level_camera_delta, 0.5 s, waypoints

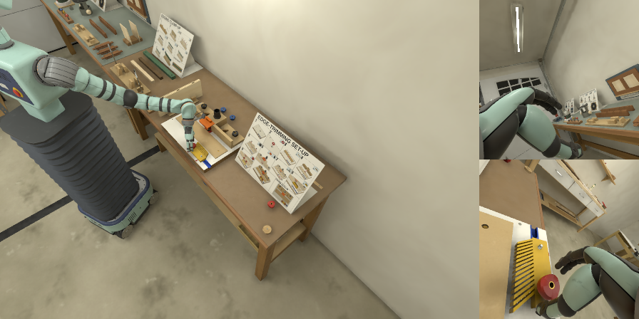R -259 1111 945, 0 100 0, -5 0 -100, 57, tips 13 4 104, 20 74 105, 5 74 105. L -1364 930 1528, 23 61 76, 27 71 -65, 60, tips 12 -3 104, 18 -76 105, 4 -76 105. Base. Camera 1182, 0 80 61, 100 0 0

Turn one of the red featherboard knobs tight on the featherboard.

R500476500500500500501t500500500i500501500m500501500 L500500500500500500501t500500500i500500500m500499500 B500500500
